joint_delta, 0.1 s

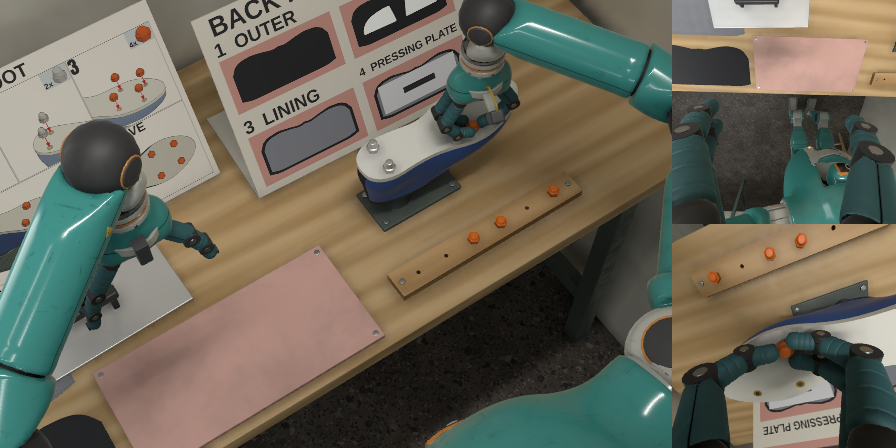R joints 101 74 -59 89 94 -99 -36, 557 -304 138, 0 0 -100, 25 97 0, 7, tips 0 -13 129, 12 10 131, -12 12 131. L joints 137 74 -69 93 -61 116 -32, 455 224 358, 0 0 -100, 0 -100 0, 126, tips 0 75 145, 12 -74 147, -12 -74 147. Torso joints 393. Base. Camera -151 303 1386, 46 -24 -85, -52 -86 -4

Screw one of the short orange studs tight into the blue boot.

R509504488499506506790493t500504498i500495497m500495497 L502499500499500501500500 T499 B500500500
